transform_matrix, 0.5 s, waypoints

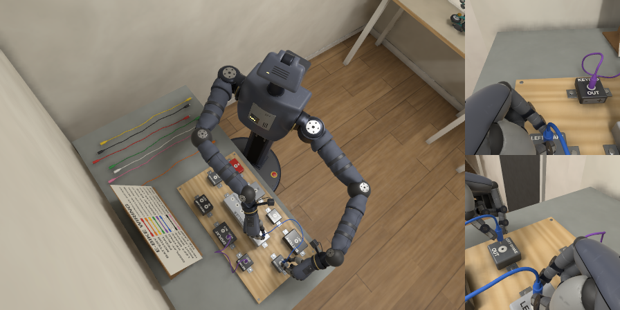R 535 300 97, -19 53 -83, 94 35 0, 0, tips 14 39 123, 17 60 127, 6 45 63, -10 42 56, -20 38 54. L 582 442 88, -6 -56 -83, -100 7 3, 0, tips 14 -36 124, 16 -57 126, 7 -45 63, -10 -42 56, -20 -38 54. Base. Camera 934 200 1448, -42 -15 -89, -55 83 12
right matrix: -0.291 0.937 -0.194 0.535 0.773 0.350 0.530 0.300 0.564 0.004 -0.826 0.097; gripper: 0.000; thumb: 0.014 0.039 0.123; index: 0.017 0.060 0.127; middle: 0.006 0.045 0.063; ring: -0.010 0.042 0.056; little: -0.020 0.038 0.054
left matrix: -0.042 -0.997 -0.058 0.582 -0.829 0.067 -0.555 0.442 0.558 0.025 -0.829 0.088; gripper: 0.000; thumb: 0.014 -0.036 0.124; index: 0.016 -0.057 0.126; middle: 0.007 -0.045 0.063; ring: -0.010 -0.042 0.056; little: -0.020 -0.038 0.054
base: 0.000 0.000 0.000

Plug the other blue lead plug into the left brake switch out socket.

right matrix: -0.314 0.936 -0.162 0.534 0.761 0.350 0.547 0.302 0.568 0.049 -0.822 0.075; gripper: 0.001; thumb: 0.018 0.063 0.112; index: 0.020 0.036 0.117; little: -0.020 0.038 0.055
left matrix: -0.063 -0.998 -0.030 0.581 -0.827 0.069 -0.559 0.442 0.559 -0.011 -0.829 0.068; thumb: 0.018 -0.062 0.113; index: 0.022 -0.029 0.111; ring: -0.011 -0.042 0.056; little: -0.019 -0.038 0.055
base: 0.000 0.000 0.001
